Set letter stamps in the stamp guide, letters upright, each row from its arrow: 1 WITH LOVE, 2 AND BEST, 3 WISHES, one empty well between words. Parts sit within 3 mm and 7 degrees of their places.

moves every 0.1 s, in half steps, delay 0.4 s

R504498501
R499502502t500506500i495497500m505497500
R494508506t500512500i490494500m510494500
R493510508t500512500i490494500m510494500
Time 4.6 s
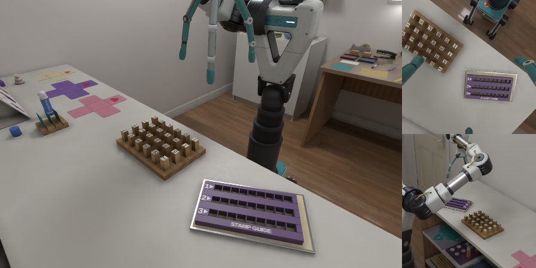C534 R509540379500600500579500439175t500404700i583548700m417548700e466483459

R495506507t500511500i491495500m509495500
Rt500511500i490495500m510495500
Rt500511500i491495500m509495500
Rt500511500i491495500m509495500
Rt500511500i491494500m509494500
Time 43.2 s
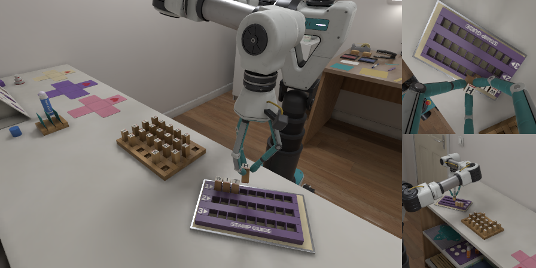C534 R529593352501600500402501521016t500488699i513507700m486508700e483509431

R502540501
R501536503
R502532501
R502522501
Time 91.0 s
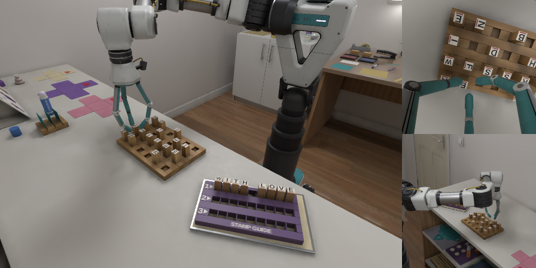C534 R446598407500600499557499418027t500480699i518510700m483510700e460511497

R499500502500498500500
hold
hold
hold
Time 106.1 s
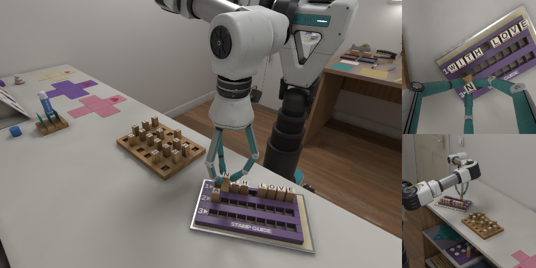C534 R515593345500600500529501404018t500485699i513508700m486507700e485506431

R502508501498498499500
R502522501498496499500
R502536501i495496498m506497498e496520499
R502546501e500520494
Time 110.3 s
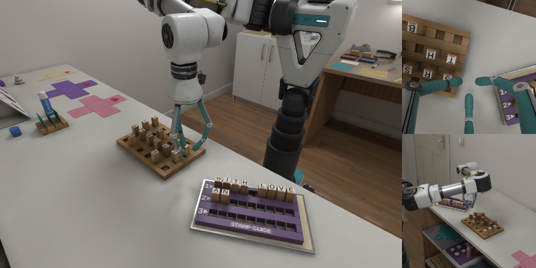C534 R489597382500600499555499417027t500480700i517510700m482510700e463508472

R438510593502480501500
R453522573502484501500
R473526546502490501500
R486520523
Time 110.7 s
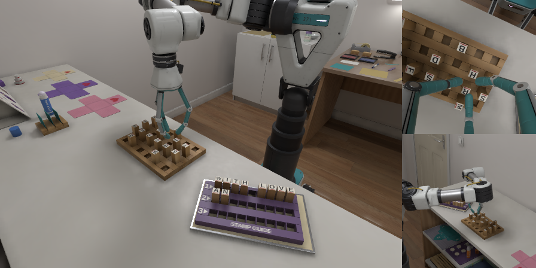C534 R475598401501600499566499425027t500480700i517510700m483510700e460511493

hold
hold
hold
hold
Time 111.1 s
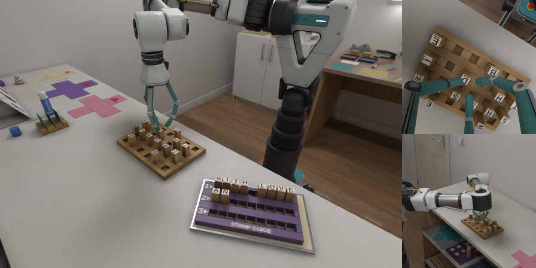C534 R467601412501600500573499431027t500480700i517510700m482510700e460514503

R503508499
R502518501
R502526501
R502524501
R504516501
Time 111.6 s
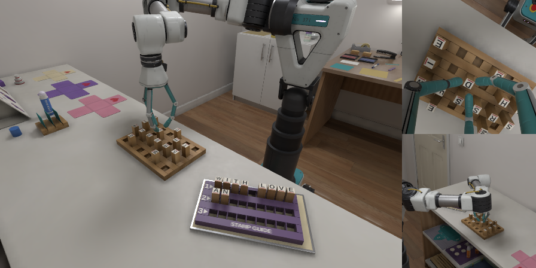C534 R466602413500600500573500431027t500480700i517510700m482510700e460514503

hold
hold
hold
R503498499t500503500i497498500m504498500
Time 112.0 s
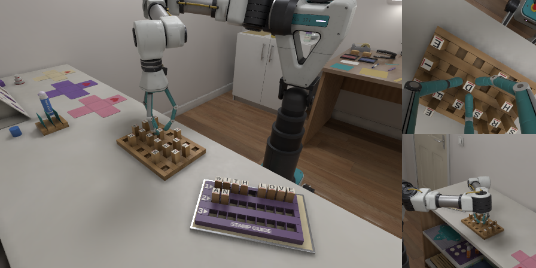C534 R466606413500600500573500431027t500480700i517510700m482510700e460516503

Rt500505500i496497500m505497500
Rt500505500i496497500m505497500
Rt500505500i499500500m502499499
Rt500501499i498499499m503498498
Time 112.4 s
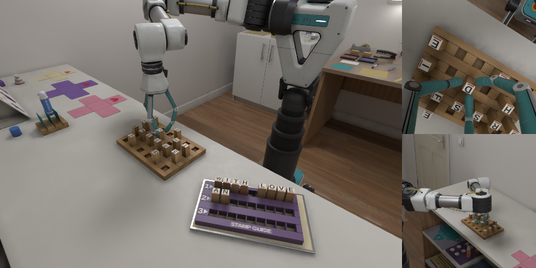C534 R466607413500600500573500431025t500481700i516510700m483510700e460516503

Rt500504498i493496497m508496497
R502492501
R502470501499502502500i493497498
R504442499499508502500
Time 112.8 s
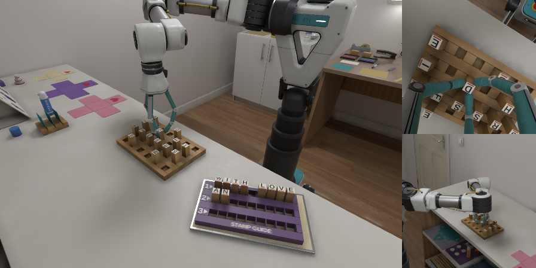C534 R466607413500600500573500431019t500486700i515508700m486508700e460516503

R509422493500524500500m506498498
R516416484500538500500i493498498e506464489
R532434465500552500500e503464467
R546454446500560500500e504462442
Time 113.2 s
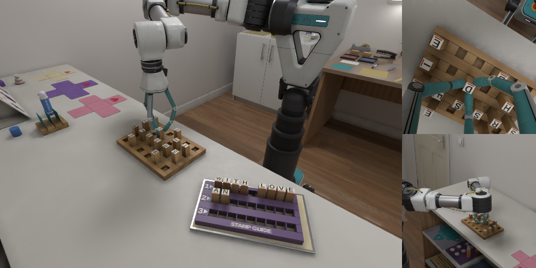C534 R466603413500600500572500430017t500486699i514507699m487507699e460515503

R558476431500568500500
R560488426500572500500
R562494426500576500500
R562498426500580500500
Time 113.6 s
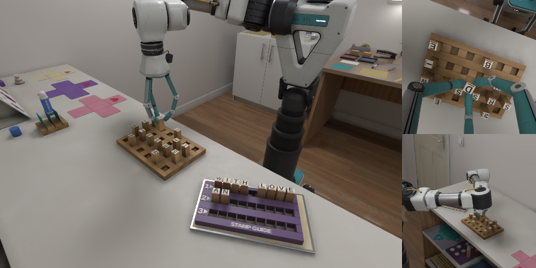C534 R470592408500600500551500414017t500486699i514507699m487507699e460509499

R563498425498584499500e513482420
R563498425498586499500
R563496425498588499500
R562496426498588499500
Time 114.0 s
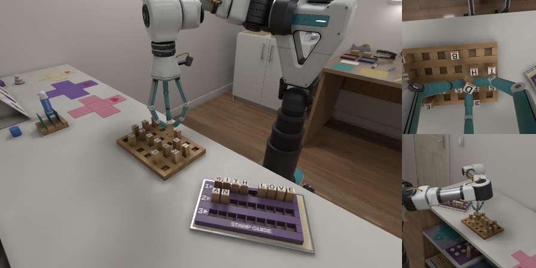C534 R480591396500600500511500401017t500486699i514507699m487507699e461505484

R562498426498590499500m507499499e527486416
R562498426498590499500e531486420
R562498426500588500500e535486419
R562498426500586500500e539486418
